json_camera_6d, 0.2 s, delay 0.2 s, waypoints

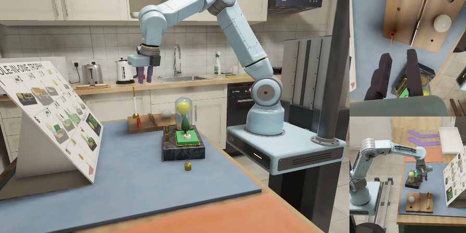R -99 -136 801, -14 89 44, 74 -20 64, 24. Base. Camera 279, -4 -96 -27
{"arm": {"position": [-0.099, -0.136, 0.801], "rotation": [-0.663, -0.411, 0.626, 0.736, -0.204, 0.645], "gripper": 0.024}, "base": [0.000, 0.000, 0.000]}

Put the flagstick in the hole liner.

{"arm": {"position": [-0.155, -0.157, 0.877], "rotation": [-0.333, -0.276, 0.902, 0.942, -0.123, 0.311], "gripper": 0.024}, "base": [0.000, 0.000, 0.000]}
